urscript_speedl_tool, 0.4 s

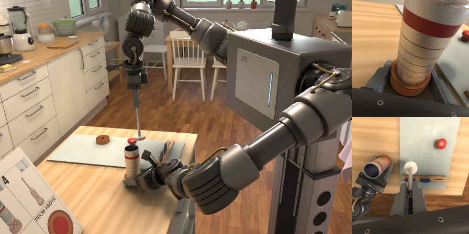R -151 444 1118, 0 100 1, -6 -1 100, 9. L -164 679 1001, -71 42 56, 62 0 79, 65. Base. Camera 696, -1 41 91, 100 2 0

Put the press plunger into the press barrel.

speedl(in_tool([0.031, -0.105, -0.068, 0.01, -0.01, -0.75]), a=5) # right
rq_move(239) # right
speedl(in_tool([0.000, 0.000, 0.000, 0.00, 0.00, 0.00]), a=5) # left
rq_move(127) # left
set_base([0.000, 0.000, 0.000])
